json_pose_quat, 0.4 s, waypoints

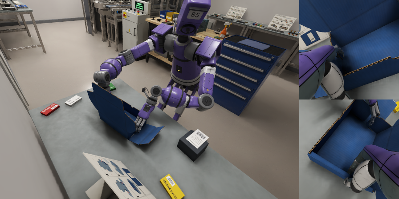R 633 -144 60, 6 -41 -91, 0 91 -41, 0, tips 15 38 123, 16 58 123, 7 44 63, -10 43 56. L 537 73 24, -4 -8 -100, -98 -21 6, 96, tips 15 37 105, 21 -130 107, 5 -130 108, -13 -131 104. Base. Camera 1041 478 739, -63 -45 -63, -65 76 10
{"right": {"position": [0.633, -0.144, 0.060], "rotation": [0.030, -0.009, 0.977, -0.209], "gripper": 0.000, "thumb": [0.015, 0.038, 0.123], "index": [0.016, 0.058, 0.123], "middle": [0.007, 0.044, 0.063], "ring": [-0.010, 0.043, 0.056]}, "left": {"position": [0.537, 0.073, 0.024], "rotation": [0.045, 0.778, -0.626, 0.010], "gripper": 0.096, "thumb": [0.015, 0.037, 0.105], "index": [0.021, -0.130, 0.107], "middle": [0.005, -0.130, 0.108], "ring": [-0.013, -0.131, 0.104]}, "base": [0.000, 0.000, 0.000]}

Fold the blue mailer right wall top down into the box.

{"right": {"position": [0.633, -0.146, 0.056], "rotation": [0.029, -0.009, 0.976, -0.215], "thumb": [0.020, 0.069, 0.106], "index": [0.021, 0.033, 0.111], "ring": [-0.010, 0.042, 0.057]}, "left": {"position": [0.534, 0.083, 0.076], "rotation": [0.067, 0.743, -0.665, -0.032], "thumb": [0.015, 0.036, 0.106], "index": [0.020, -0.130, 0.107], "middle": [0.006, -0.129, 0.108], "ring": [-0.013, -0.130, 0.104]}}
